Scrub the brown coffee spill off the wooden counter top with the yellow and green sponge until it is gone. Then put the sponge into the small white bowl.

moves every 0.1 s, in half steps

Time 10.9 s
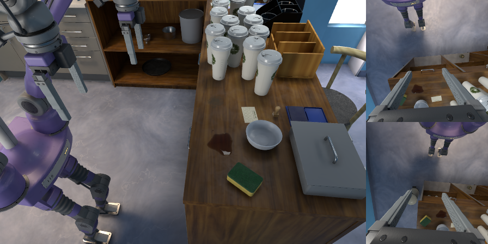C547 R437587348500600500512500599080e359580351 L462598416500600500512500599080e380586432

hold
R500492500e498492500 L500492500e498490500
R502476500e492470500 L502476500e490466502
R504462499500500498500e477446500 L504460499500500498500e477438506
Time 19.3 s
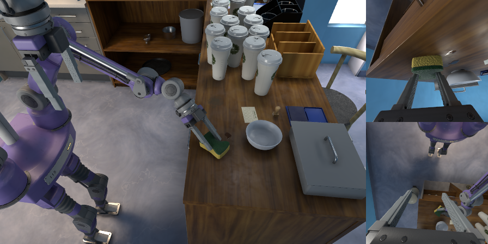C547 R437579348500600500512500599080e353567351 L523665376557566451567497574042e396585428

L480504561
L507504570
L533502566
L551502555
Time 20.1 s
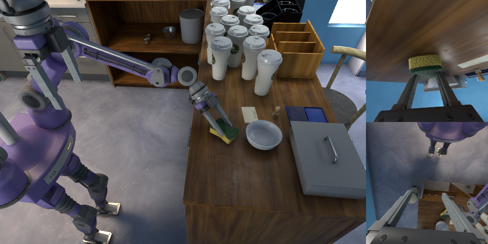C547 R437579348501600500512500599080e353567351 L537665391556567451567498574042e404591433

L507502445
L499502430
L506504426
L510504432
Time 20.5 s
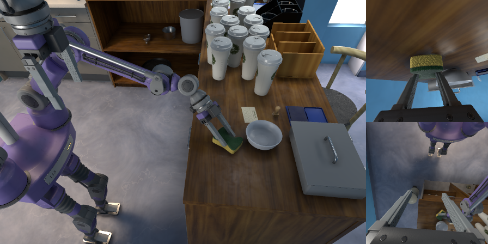C547 R437579348501600500512500599080e353567351 L538665377557567452567497574042e405593428

L483504442
L452504456
L433502478
L428502500
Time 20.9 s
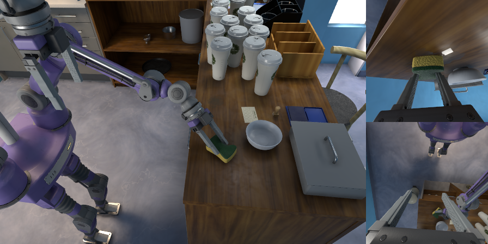C547 R437579348500600500512500599080e353567351 L528665371557566452567497574042e400589425

L439502528
L455504552
L480504569
L504502571
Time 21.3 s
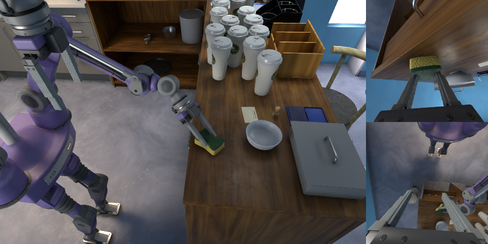C547 R437579348500600500512500599080e353567351 L521665382557566451567497574042e394582430

L528502569
L548504560
L562504542
L570504524
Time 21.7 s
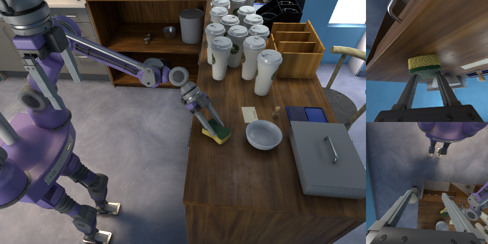C547 R437579348501600500512500599080e353567351 L531665392556567451567498574042e399586433

L561504503
L544504487
L525504485
hold
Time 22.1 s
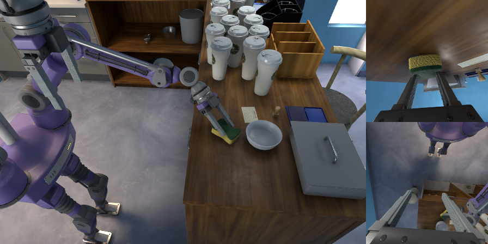C547 R437579348501600500512500599080e353567351 L538665391556567451567498574042e405592432

hold
hold
L503482497
L503456497
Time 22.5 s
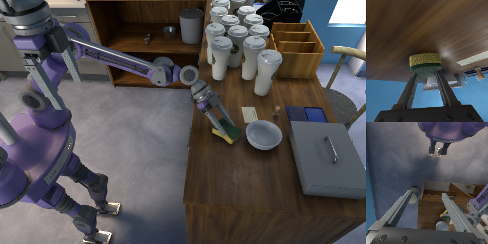C547 R437579348500600500512500599080e353568351 L538662390556567451567498574042e405592432

L503426497
L505410497500498500500
L531428490499490496500
L561458480498480492500
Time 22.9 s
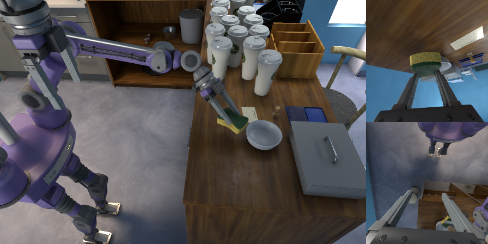C547 R437579348501600500512500599080e353567351 L543647389560566454563497577042e403590432

L578480474497476488500
L582490473497476488500
L582494475495476487500
L579496476495476487500
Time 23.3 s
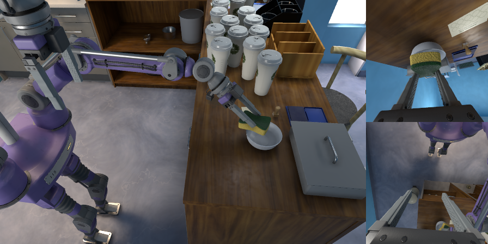C547 R437579348500600500512500599080e353567351 L561644383572559464548495588042e412602427

L559502481496482491500
L538508486497488495500
L519508495
hold
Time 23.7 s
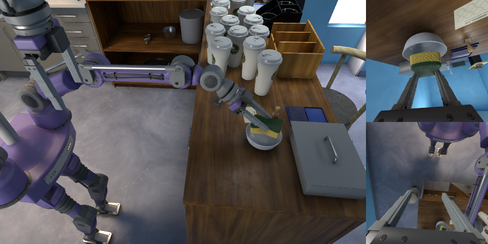C547 R437579348500600500512500599080e353567351 L568645381576557469541495591042e419615423

hold
L498500500500500498500
hold
L500500500
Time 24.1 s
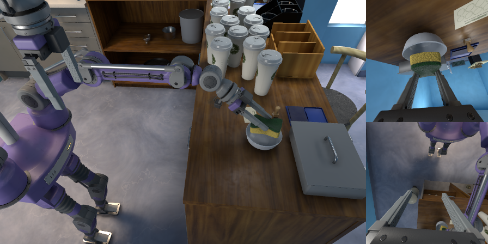C547 R437579348500600500512500599080e353567351 L568645381577556469541495591042e418613423

L500504500
L500520500501500504500
L502534500501500506500
L502540500501500506500
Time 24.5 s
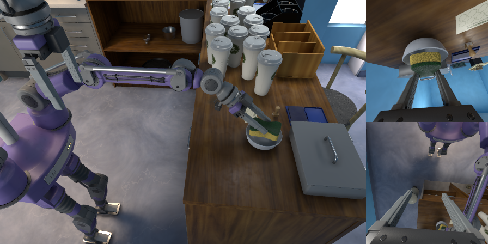C547 R437579348500600500512500599080e353567351 L568650381575558469541495591042e419616423

L500540500501500506500
L500536500501500506500
L500532500
L500520500500500502500
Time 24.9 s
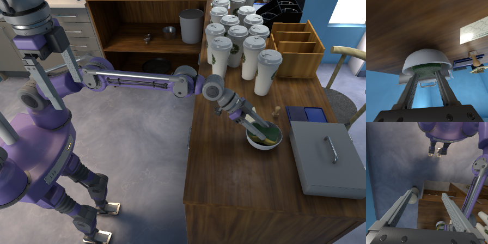C547 R437579348500600500512500599080e353567351 L568658381574560470541496591042e421619422

hold
hold
L500500500500500500535
hold
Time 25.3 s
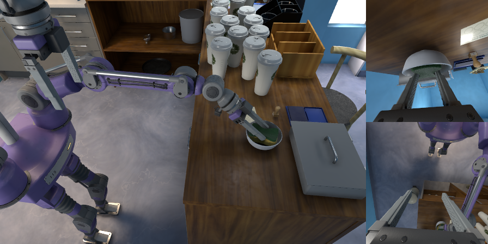C547 R437579348500600500512500599080e353567351 L568658381573561470541496591048e421619422

hold
hold
hold
hold
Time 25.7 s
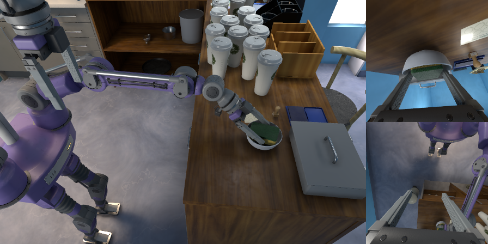C547 R437579348500600500512500599080e353567351 L568658381573561470541496591077e421619422

hold
hold
L498478500500500498500
L494452501499500496503
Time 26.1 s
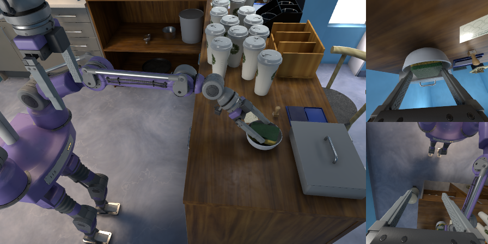C547 R437579348500600500512500599080e353568351 L568655381574560469541496591077e420618423

L484426504499500494500
L473414507
L455414509500500500500
L441424513501500504500
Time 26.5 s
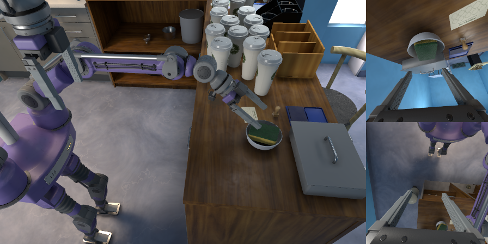C547 R437579348500600500512500599080e353567351 L560637383575559469541495591080e414605424

L447444511501500506500
L463462507
L483480504
L494494501
